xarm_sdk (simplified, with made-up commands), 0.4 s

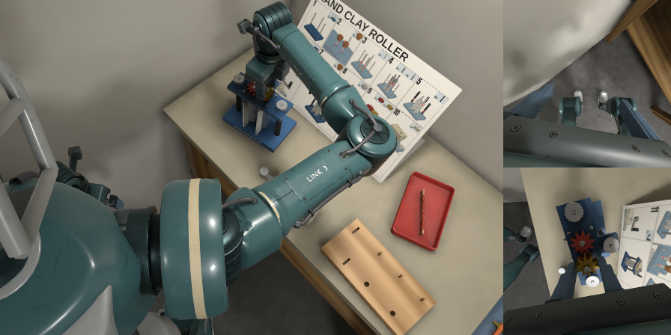R 492 -363 178, 1 -1 -100, 75 -66 1, 36. L 295 62 21, 17 -3 -99, -21 -98 -1, 110. Base. Camera -110 -255 981, 44 -6 -89, -8 -100 3
right.set_servo_cartesian([492.1, -362.7, 178.4, 179.5, 0.0, 48.4])
right.set_gripper_position(281)
left.set_servo_cartesian([295.2, 62.2, 21.4, -179.7, -9.9, -12.2])
left.set_gripper_position(850)
base.move(0.0, 0.0, 0.0)

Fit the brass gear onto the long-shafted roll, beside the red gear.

right.set_servo_cartesian([491.2, -363.0, 174.5, 179.6, 0.2, 48.4])
right.set_gripper_position(251)
left.set_servo_cartesian([295.1, 62.3, 21.4, -179.6, -9.9, -12.2])
base.move(0.0, -0.1, 0.0)
